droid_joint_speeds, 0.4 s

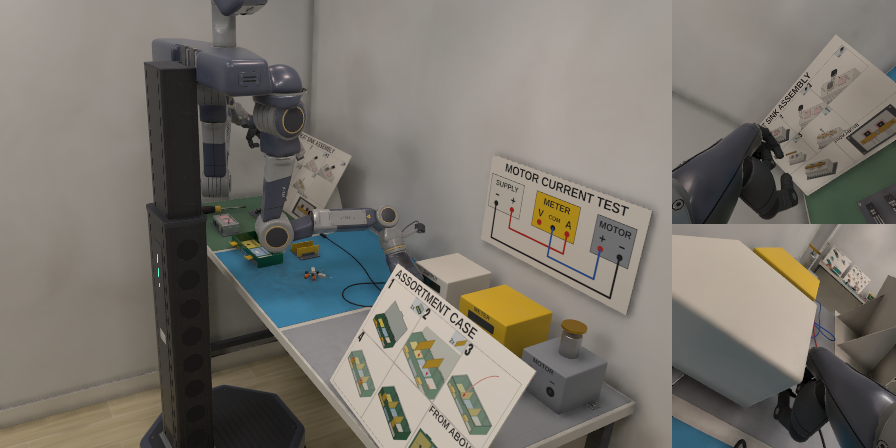R joints -9 2 28 88 -36 -79 79, 372 -415 29, 4 0 -100, -7 -100 0, 0, tips 17 37 105, 19 56 108, 6 45 62, -10 43 56, -22 42 50. L joints 62 9 -1 123 38 -90 -51, 360 443 262, 26 22 -94, -97 4 -26, 12, tips 17 -28 106, 17 -66 108, 6 -43 74, -10 -41 66, -22 -39 59. Torso joints 698. Base. Camera -605 -1493 811, 52 77 -36, 84 -54 4

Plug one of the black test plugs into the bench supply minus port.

[0.01, 0.10, 0.00, -0.09, -0.05, -0.03, 0.04, 1.00, 0.000, 0.000, 0.000, 0.000, 0.000, 0.000, 0.000, 0.000, 0.000, 0.000, 0.000, 0.000, 0.000, 0.000, 0.000, 0.00, 0.00, 0.00, 0.00, -0.01, 0.00, 0.00, 0.87, 0.000, 0.000, 0.000, 0.000, 0.000, 0.000, 0.000, 0.000, 0.000, 0.000, 0.000, 0.000, 0.000, 0.000, 0.000, 0.000, 0.000, 0.000, 0.000]
